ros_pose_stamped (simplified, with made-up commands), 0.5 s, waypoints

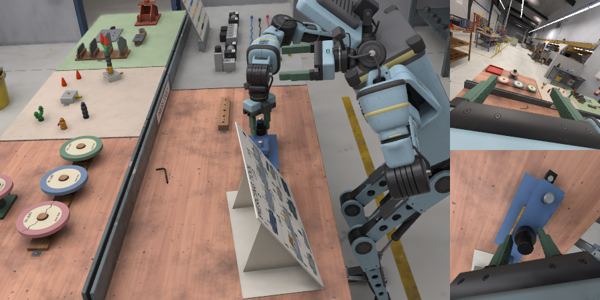R 481 77 125, 0 0 -100, -75 -66 0, 52. L 412 410 512, 99 -11 -7, -10 -98 16, 110. Base. Camera 477 1587 1013, 7 -84 -54, -100 -5 -7
right_pose: {position: {x: 0.4815, y: 0.0768, z: 0.1255}, orientation: {x: 0.910, y: -0.414, z: 0.000, w: 0.002}}
right_gripper: {position: 0.0519}
left_pose: {position: {x: 0.4123, y: 0.4101, z: 0.5123}, orientation: {x: 0.731, y: 0.018, z: 0.676, w: 0.093}}
left_gripper: {position: 0.1100}
base: {forward: 0.0000, left: 0.0000, turn_left: 0.000}

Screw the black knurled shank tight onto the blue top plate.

right_pose: {position: {x: 0.4815, y: 0.0768, z: 0.1655}, orientation: {x: 0.911, y: -0.413, z: -0.001, w: 0.001}}
base: {forward: -0.0001, left: -0.0003, turn_left: 0.000}
